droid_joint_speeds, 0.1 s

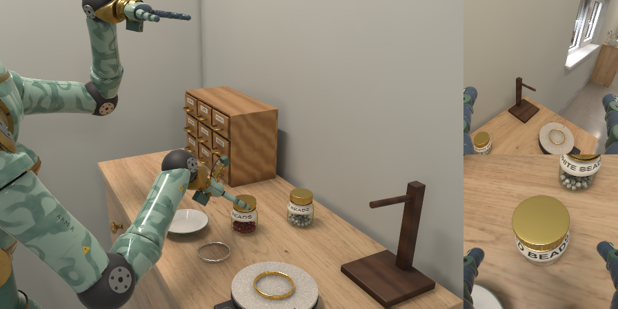R joints 31 17 -35 107 11 -74 117, 484 -49 87, 73 20 -65, 26 -97 0, 80, tips 0 -46 97, 0 45 97. L joints 74 23 -23 124 63 -75 116, 385 -3 461, 58 -81 -12, -81 -59 4, 83, tips 0 50 96, 0 -49 97. Torso joints 412. Camera 107 -806 520, 42 83 -36, 89 -45 0

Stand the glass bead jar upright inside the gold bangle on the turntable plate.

[0.05, -0.19, -0.05, -0.77, -0.10, 0.62, -0.10, 0.11, 0.000, 0.008, 0.011, 0.000, -0.026, 0.013, 0.00, 0.00, 0.00, 0.00, 0.00, 0.00, 0.00, 0.00, 0.000, 0.000, 0.000, 0.000, 0.000, 0.000, 0.000]
